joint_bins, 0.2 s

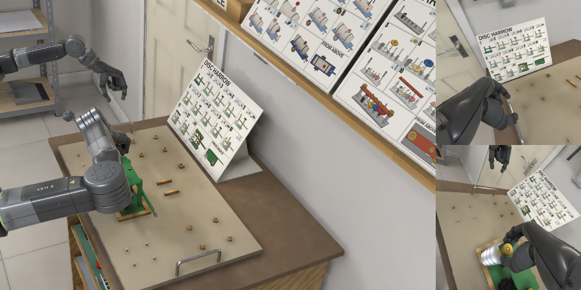R joints 111 21 -95 106 -108 64 -123, 482 50 148, 0 0 -100, 82 57 0, 27, tips 15 28 124, 26 71 126, 5 69 124, -10 41 58, -22 39 53. L joints 94 65 -72 82 97 -62 24, 595 350 184, 0 -43 -90, -100 1 0, 22, tips 16 -21 124, 15 -73 126, 6 -43 74, -10 -40 66, -21 -39 59. Torso joints 209. Base. Camera 64 -1255 1157, 43 71 -56, 88 -46 9

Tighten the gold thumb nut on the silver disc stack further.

128 128 128 129 128 128 128 83 128 126 128 128 128 128 128 128 128 128 128 129 128 128 130 128 128 128 128 128 128 128 58 128 128 128 128 128 128 128 128 128 128 128 128 128 128 128 128 128 128 128
